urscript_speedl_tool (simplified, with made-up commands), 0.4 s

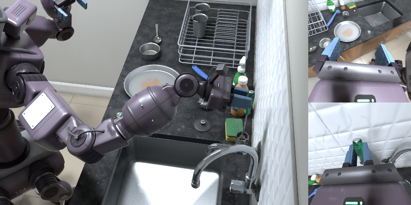R 236 804 836, 96 17 -21, -21 -2 -98, 19. L -357 896 1488, 70 37 -61, -69 11 -71, 94. Camera 1210, -2 69 72, 100 3 0

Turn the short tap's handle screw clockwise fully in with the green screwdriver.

right: speedl(in_tool([0.055, 0.003, -0.007, 0.01, -0.02, 0.01]), a=5)
right: rq_move(253)
left: speedl(in_tool([0.000, 0.000, 0.000, 0.00, 0.00, 0.00]), a=5)
left: rq_move(0)
